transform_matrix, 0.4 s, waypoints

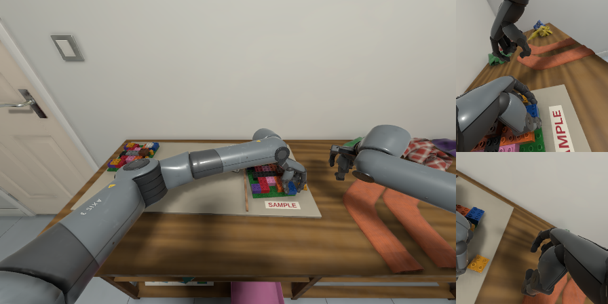R 567 -359 101, 0 0 -100, 96 -29 0, 21, tips 17 20 107, 26 72 109, 6 44 75, -13 40 66. L 527 -212 44, -26 -8 -96, -35 94 2, 15, tips 16 -24 124, 25 -66 125, 6 -45 63, -13 -42 57. Base. Head 3 38. Camera 136 4 506, 79 4 -61, 5 -100 0
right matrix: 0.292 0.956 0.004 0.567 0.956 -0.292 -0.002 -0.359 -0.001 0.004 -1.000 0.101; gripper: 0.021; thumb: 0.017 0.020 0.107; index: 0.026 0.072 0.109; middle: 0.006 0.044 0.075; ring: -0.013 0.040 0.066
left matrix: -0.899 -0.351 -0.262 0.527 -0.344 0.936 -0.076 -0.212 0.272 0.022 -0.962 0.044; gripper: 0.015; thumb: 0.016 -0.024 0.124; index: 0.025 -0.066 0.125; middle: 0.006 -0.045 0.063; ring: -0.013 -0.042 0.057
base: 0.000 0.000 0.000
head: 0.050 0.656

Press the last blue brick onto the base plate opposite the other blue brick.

right matrix: 0.292 0.956 0.004 0.567 0.956 -0.292 -0.002 -0.359 -0.001 0.004 -1.000 0.100; index: 0.026 0.073 0.109
left matrix: -0.899 -0.351 -0.262 0.528 -0.344 0.936 -0.076 -0.212 0.272 0.022 -0.962 0.045; gripper: 0.019; thumb: 0.016 -0.021 0.124; index: 0.025 -0.069 0.125; middle: 0.006 -0.045 0.064
